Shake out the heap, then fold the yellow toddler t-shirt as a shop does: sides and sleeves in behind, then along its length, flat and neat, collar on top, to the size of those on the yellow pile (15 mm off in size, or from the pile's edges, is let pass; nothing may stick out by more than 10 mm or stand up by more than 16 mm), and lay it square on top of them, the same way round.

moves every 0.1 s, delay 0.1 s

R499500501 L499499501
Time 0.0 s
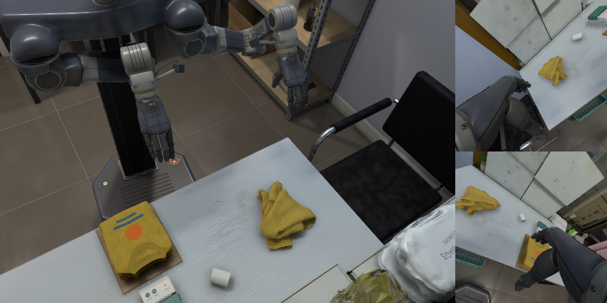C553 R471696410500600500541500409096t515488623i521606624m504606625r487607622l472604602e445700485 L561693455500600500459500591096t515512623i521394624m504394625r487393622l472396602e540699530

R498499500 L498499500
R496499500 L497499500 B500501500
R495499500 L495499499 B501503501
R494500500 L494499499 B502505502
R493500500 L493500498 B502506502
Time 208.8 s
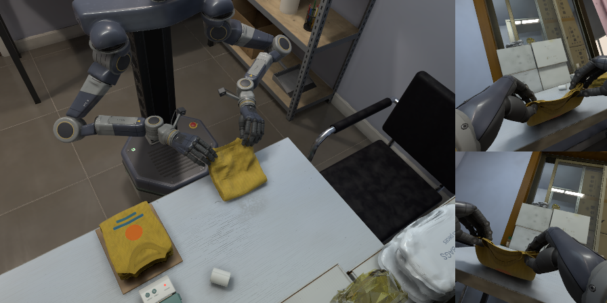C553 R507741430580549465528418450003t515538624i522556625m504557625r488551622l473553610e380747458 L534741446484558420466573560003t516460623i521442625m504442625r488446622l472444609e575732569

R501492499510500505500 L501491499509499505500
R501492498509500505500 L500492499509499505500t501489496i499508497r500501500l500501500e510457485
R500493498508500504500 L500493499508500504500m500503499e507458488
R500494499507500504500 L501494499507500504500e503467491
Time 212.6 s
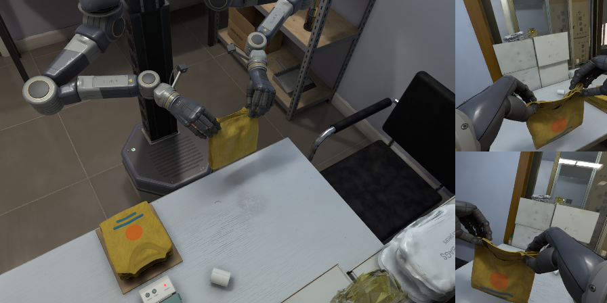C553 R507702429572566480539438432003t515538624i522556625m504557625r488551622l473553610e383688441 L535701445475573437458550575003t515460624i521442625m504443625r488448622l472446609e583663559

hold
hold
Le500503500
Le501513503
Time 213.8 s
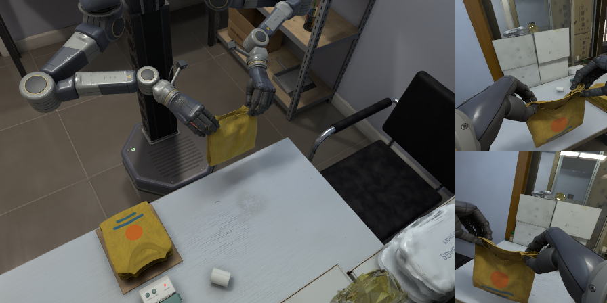C553 R506701430570570484541444428003t515538624i522556625m504557625r488551622l473553610e383683440 L534700447472576442455544578003t515460624i521442625m504443625r488448622l472446609e583670561

R495495508507500504500 L495495508506500503500e499481499
R494494509507500504500 L494495509507500504500e500481502
R494495511507499504500 L494495511508500505500e498477502
R493495512508499505500 L493495512508499504500e498477502
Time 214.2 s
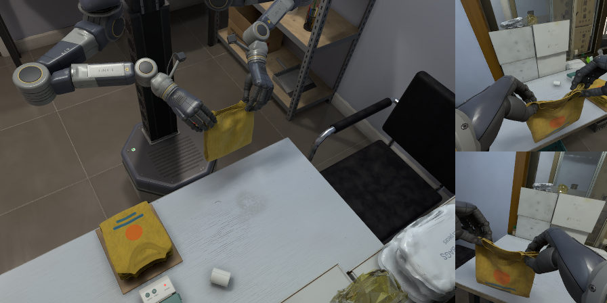C553 R504699434566575492544454423003t515538624i522556625m504557625r488551622l473553610e383674438 L532699450468580450453533582003t515460624i521442625m504443625r488448622l472446609e582661561

R492495513508500505500 L492495513508499504500e498486502
R492495514508500505500 L491495514509500505500e499494503
R491496514509499505500 L491496515509500505500e500499503
R491496515509499505500 L491496515509500505500e500502501
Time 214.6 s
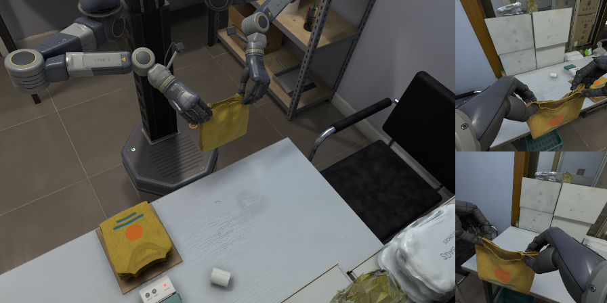C553 R500698440560580502547467418003t515538624i522555625m504557625r488551622l473553610e382663439 L528697456462583460450518585003t515460624i521442625m504443625r488448622l472446609e582655562

R491496516509500505500e497483504 L490497515509500505500e501504500
R490496516509500505500e496494503 L490497516509500505500i500508497e500502501
R490497516509499505500e496502502 L490497517509499505500e500504500
R490497517508499505500e497506501 L489497517508499505500e502507500
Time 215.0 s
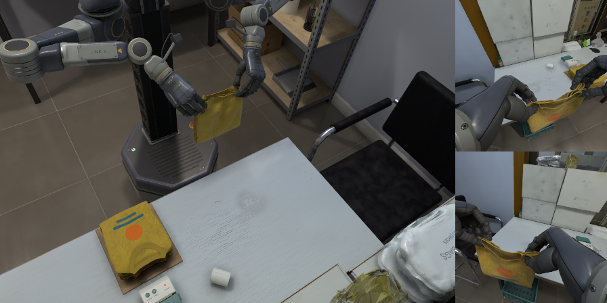C553 R496697446554583513549481415003t515538624i522555625m504557625r488551622l473553610e380656441 L524696462457585470449505586003t515461624i521443625m504443625r488448622l472446609e582656563

R490497517508499505500e497502501 L489498517508500505500e501505500
R490498517507499504500e496496503 L490498517507500504500
R490498516506499504500 L490498517507500504500
R491498515506500504500e500502500 L491498516506500504500
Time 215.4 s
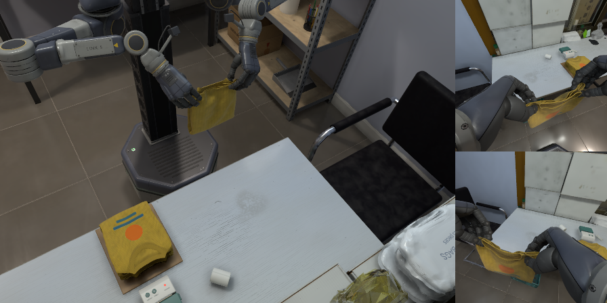C553 R491696455547585524551496414003t515538624i522555625m504557625r488551622l473553610e378656442 L519695471450585481449489585003t515461624i522443625m504443625r488448622l472446609e582657564

R492499514506500503500e501512498 L492499514505499503500
R493499513505499503500e499509498 L492499512505499503500
R494499510504499503500 L493499510504500502500
R496499507 L496499506502500501500
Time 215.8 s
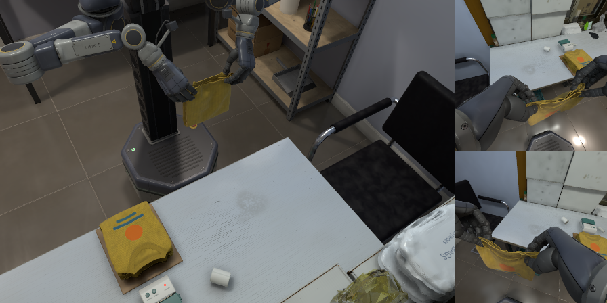C553 R488695461543585531552506415003t515538624i522555625m504557625r488551622l473553610e378659442 L515695477446583487449480583003t515461624i522443625m504443625r488448622l472446609e582656565

hold
hold
hold
hold
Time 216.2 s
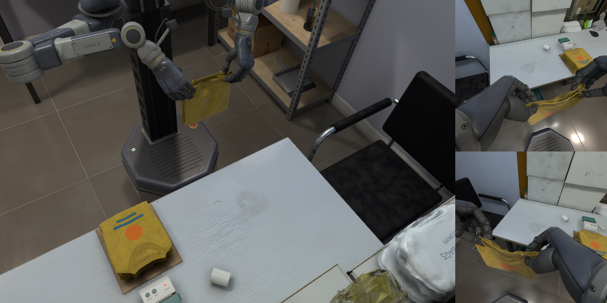C553 R487695462542585532552507415003t515538624i522555625m504557625r488551622l473553610e378658442 L515695478446583488449479583003t515461624i522443625m504443625r488448622l472446609e581655565

hold
hold
hold
hold
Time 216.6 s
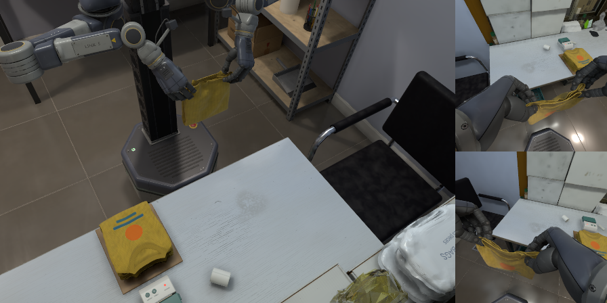C553 R487695462542585532552507415003t515538624i522555625m504557625r488551622l473553610e378658442 L515695478446583488449479583003t515461624i522443625m504443625r488448622l472446609e581655565

hold
hold
hold
hold
Le502510497
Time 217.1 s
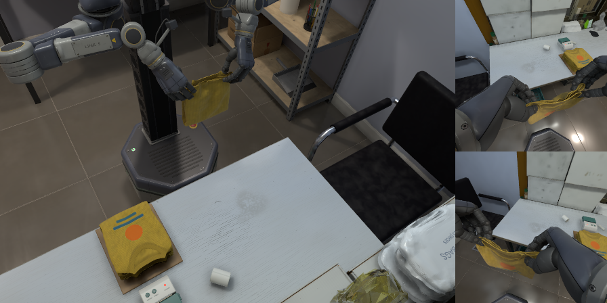C553 R487695462542585532552507415003t515538624i522555625m504557625r488551622l473553610e378658442 L515695478446583488449479583003t515461624i522443625m504443625r488448622l472446609e581655565

Le504521494
L499499501e503523491
Le502515494
hold
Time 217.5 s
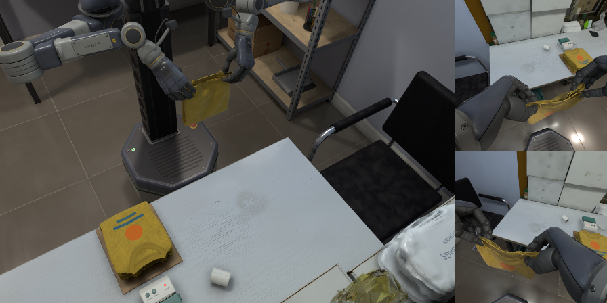C553 R487695462542585532552507415003t515538624i522555625m504557625r488551622l473553610e378658442 L515694478446583488449479583003t515461624i522443625m504443625r488448622l472446609e582662563

R499500501
hold
hold
hold
Re503508498
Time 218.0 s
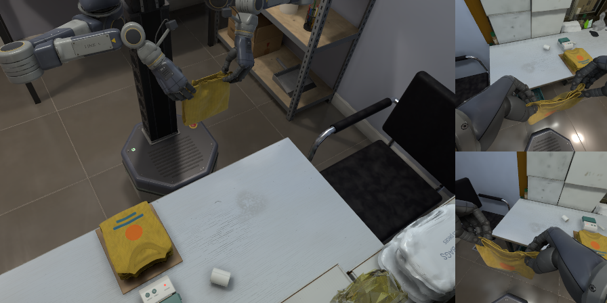C553 R487695461542585532552507415003t515538624i522555625m504557625r488551622l473553610e378658442 L515695478446583488449479583003t515461624i522443625m504443625r488448622l472446609e583664562

Re503515496
hold
hold
hold
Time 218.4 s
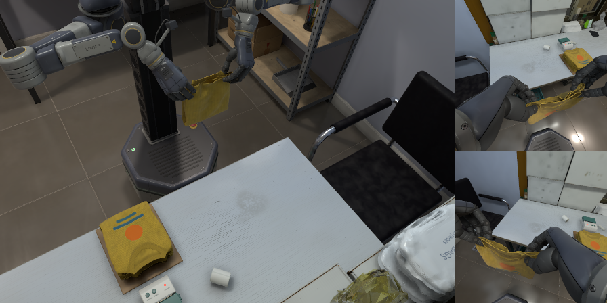C553 R487695461542585532552507415003t515538624i522555625m504557625r488551622l473553610e378662441 L515695478446583488449479583003t515461624i522443625m504443625r488448622l472446609e583663562

hold
B502498500
B505492500
B509484500
B513476500
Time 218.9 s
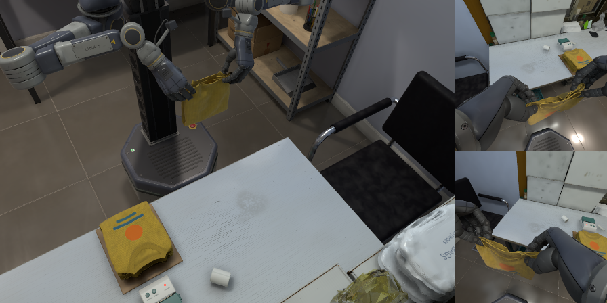C553 R487695460542585532552507415003t515538624i522555625m504557625r488551622l473553610e378662439 L514694476445583487449479583003t515461624i522443625m504443625r488448622l472446609e582664561

R497500498501500499500 B518469500
B521462500
B524457501
B527452501
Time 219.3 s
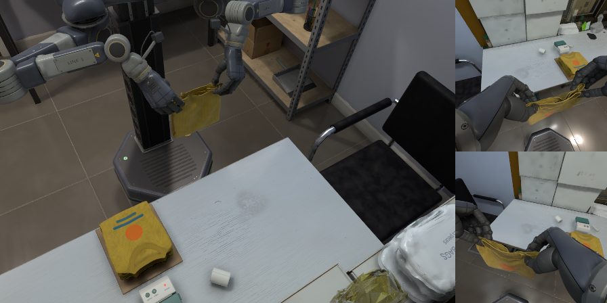C553 R478695445542584533552507415003t515538624i522555625m504557625r488551622l473553610e370662426 L506695461446583488449479583003t515461624i522443625m504443625r488448622l472446609e574663547

B530448501
B531444500
R498500499 B532442500
B533441500
